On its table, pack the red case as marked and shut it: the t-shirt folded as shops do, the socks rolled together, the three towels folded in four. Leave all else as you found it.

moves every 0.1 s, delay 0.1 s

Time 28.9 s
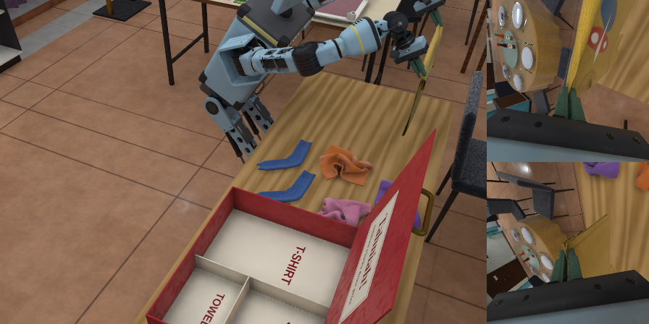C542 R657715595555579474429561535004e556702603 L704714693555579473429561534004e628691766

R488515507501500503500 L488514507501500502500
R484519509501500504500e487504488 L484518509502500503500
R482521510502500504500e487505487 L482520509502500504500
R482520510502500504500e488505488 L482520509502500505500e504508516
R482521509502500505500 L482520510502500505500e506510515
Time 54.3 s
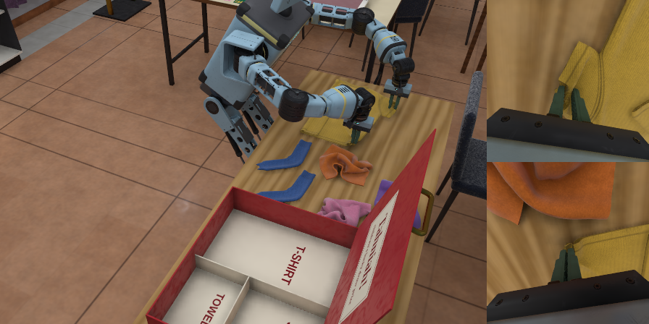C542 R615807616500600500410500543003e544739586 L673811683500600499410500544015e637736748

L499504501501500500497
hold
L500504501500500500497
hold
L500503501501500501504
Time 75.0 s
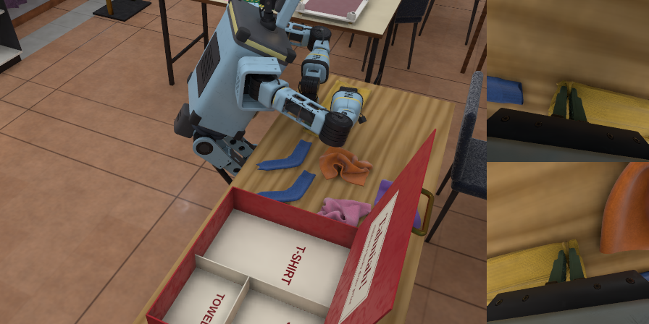C542 R602810626500600500453500412008e577741553 L570810644505600498547500588006e584744719

R503474505 L503475505
R504473507 L504473507
R505475508 L505473508
R507475510501500500500 L506475511
R508475513 L508476513
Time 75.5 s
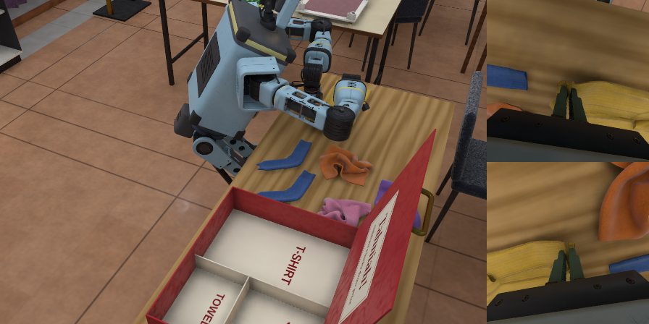C542 R604796629500600500453500412008e579736555 L572796648505600498547500588006e585737723

R509476516e512487514 L509477516
R510478518e513487516 L510478518
R511481518501500499500e511490514 L511481519
R511483519e512492517 L512483519
R512485520501500499500e512492518 L512485519
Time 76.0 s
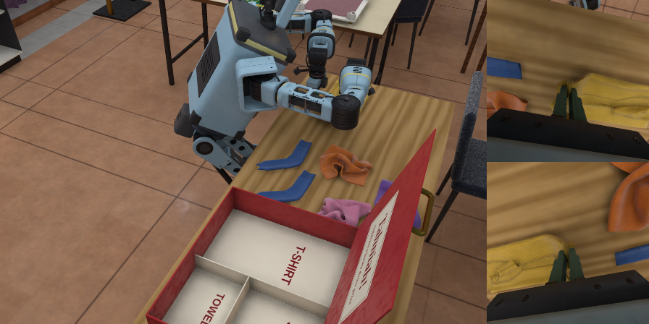C542 R609784639501600502453502412008e585730562 L577784657505600498547500588006e586730733

R513486521 L512486521
R513487521501500499500 L513487523
R514488522502500499500 L513488524
R515489524 L514489524
R515490525 L515490524
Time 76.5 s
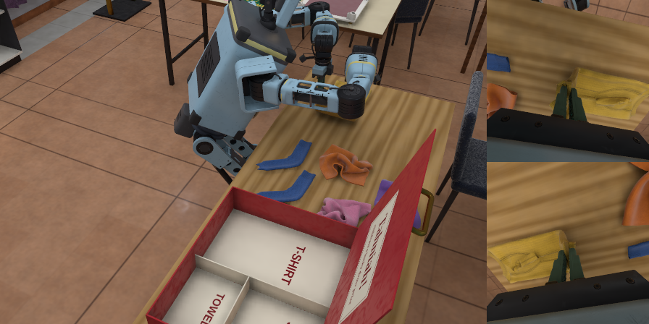C542 R616776651502600504453504412008e591726573 L584776670505600497547500588006e586726746

R515491525501500499500 L515492525501500500500
R515493524 L514494525
R514496524502500499500 L514496524
R514498524e507495523 L514498524
R515501524501500499500 L515501525
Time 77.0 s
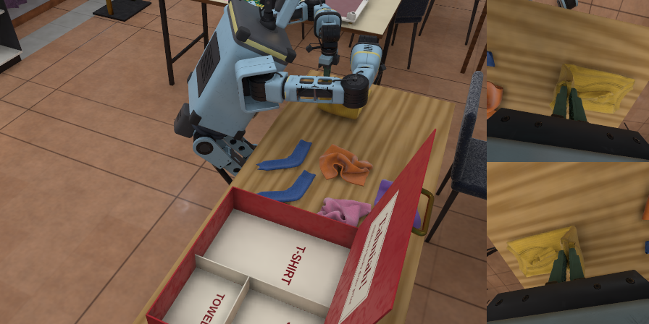C542 R623773665502600506453506412008e597725587 L592773683505600498547500588006e583725759

R515502525501500498500 L515502526
R515504525 L515504525
R515506525502500499500 L515506525
R515507525 L515507525
R515507525501500499500 L514508525
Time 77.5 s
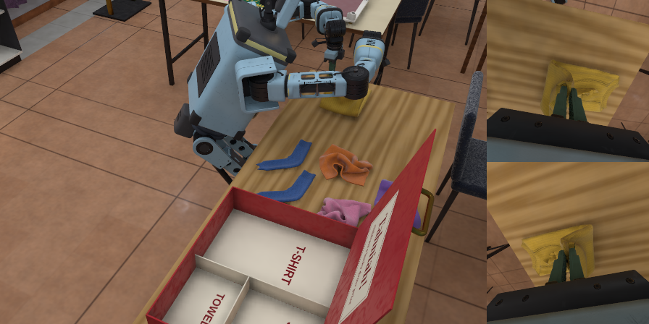C542 R631775679504600508453509412008e600725601 L600775698504600498547500588006e578728772

R515508524501500499500 L514509524
R514510522501500498500 L513509523e491503517
R513511521502500498500 L512511522e491503516
R512512521 L512512521
R512515520 L512516520
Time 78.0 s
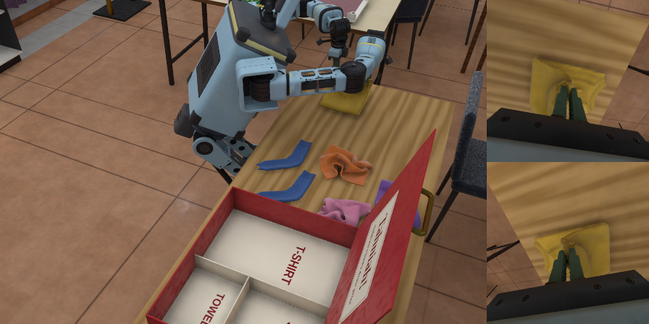C542 R638780692505599510453511413008e600728616 L607780711504600498547500588006e573731781

R512519519501500499500 L512519520
R511522518 L510522518
R510524515501500499500 L509524515
R508524512e497510519 L507525513
R506525510501500499500 L506525510
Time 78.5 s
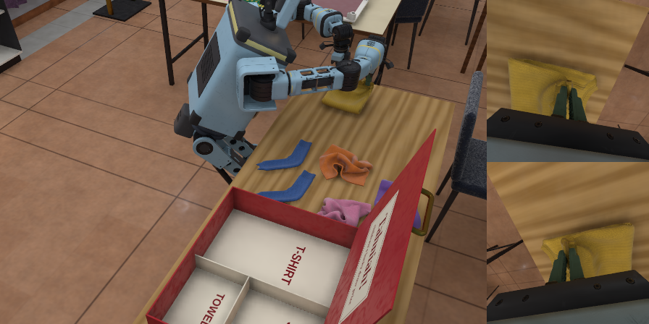C542 R643792702505599511453512413008e599735629 L612792721504600498547500588006e570737787

R505526508 L504526507
R504527505 L503526506
R503521504 L502522504
R502515502500500499500 L501516502
R500508500 L500508500
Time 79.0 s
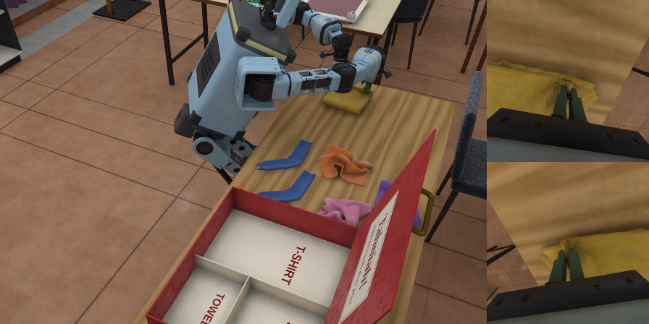C542 R645805705506599512453513413008e596742636 L614805724504600498547500588006e568743788

L500502500
hold
hold
R501500502501500500510 L501500501501500499504
R502500503503500499519 L502500503502500499520
R504500506504500498500 L503500506503500498500
